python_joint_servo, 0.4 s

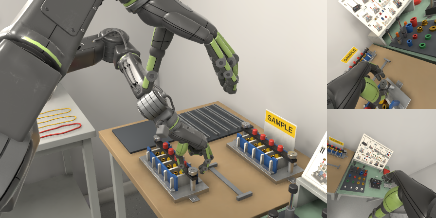R joints 133 50 -83 102 -84 100 -128, 424 -220 1335, 0 0 -100, 100 0 0, 96, tips 15 -12 123, 21 106 124, 4 106 125, -13 107 122, -28 104 102. L joints 92 42 -109 114 44 -65 87, 495 136 936, 0 -1 -100, -100 3 0, 32, tips 15 -23 124, 24 -71 125, 6 -71 125, -10 -41 66, -21 -39 59. Torso joints 462. Base. Camera 345 -737 1542, 7 90 -43, 99 -10 -3
right.servo_j([2.329, 0.878, -1.456, 1.777, -1.459, 1.753, -2.228])
right.gripper.move(0.096)
right.move_thumb(0.015, -0.012, 0.123)
right.move_index(0.021, 0.106, 0.124)
right.move_middle(0.004, 0.106, 0.125)
right.move_ring(-0.013, 0.107, 0.122)
right.move_little(-0.028, 0.104, 0.102)
left.servo_j([1.602, 0.729, -1.910, 1.996, 0.774, -1.139, 1.510])
left.gripper.move(0.032)
left.move_thumb(0.015, -0.023, 0.124)
left.move_index(0.024, -0.071, 0.125)
left.move_middle(0.006, -0.071, 0.125)
left.move_ring(-0.010, -0.041, 0.066)
left.move_little(-0.021, -0.039, 0.059)
torso.move(0.462)
base.move(0.000, 0.000, 0.000)

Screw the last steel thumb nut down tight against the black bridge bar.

right.servo_j([2.329, 0.879, -1.456, 1.779, -1.459, 1.752, -2.227])
left.servo_j([1.520, 0.458, -1.797, 1.798, 0.951, -1.736, 2.225])
left.move_thumb(0.015, -0.024, 0.124)
left.move_index(0.024, -0.070, 0.125)
left.move_middle(0.006, -0.070, 0.125)
left.move_little(-0.022, -0.039, 0.060)
